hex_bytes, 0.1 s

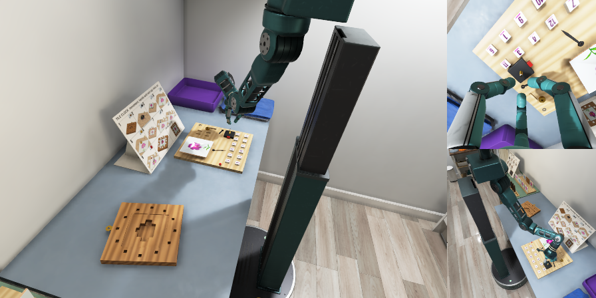R 109 738 1246, 0 100 0, -100 0 -8, 26, tips 0 -21 152, 19 11 152, -18 11 152. Base. Camera 857, 5 60 80, 100 -9 0

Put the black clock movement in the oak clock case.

800800800800800800D1F800800800800800800800800800800800800
